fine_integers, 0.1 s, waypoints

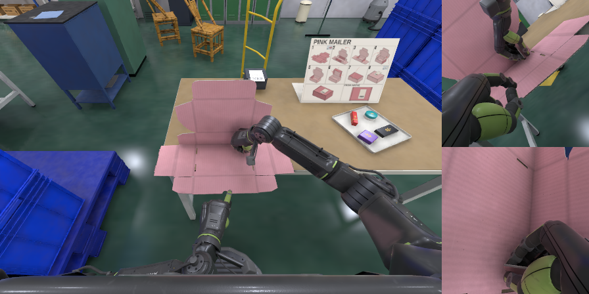R 526 -97 817, 21 -29 -94, 46 87 -17, 1, tips 15 38 124, 20 51 122, 4 55 124, -12 56 121, -27 54 109. L 279 -6 815, 43 -8 -90, -88 17 -43, 0, tips 33 -78 95, 29 -110 121, 6 -40 64, -10 -38 58, -22 -38 54. Base. Head 0 52. Camera 93 0 1394, 62 0 -79, 0 -100 0
52624,-9655,81723,6495,27749,-3443,54,1493,3789,12353,2027,5149,12239,399,5537,12351,-1235,5605,12065,-2659,5447,10869,27921,-619,81519,-17922,21704,-4968,0,3295,-7795,9453,2872,-10967,12132,581,-4001,6397,-958,-3763,5849,-2165,-3786,5417,0,0,0,-17,9083

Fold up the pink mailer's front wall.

52337,-10128,80255,6459,27891,-3760,0,1633,4784,12034,2097,5231,12287,400,5597,12428,-1215,5590,12091,-2776,5519,10885,27292,-2340,75687,-16732,20557,-6976,0,3296,-7811,9515,2894,-10941,12181,539,-3979,6476,-963,-3773,5838,-2143,-3788,5409,-9,-8,-6,9,9074
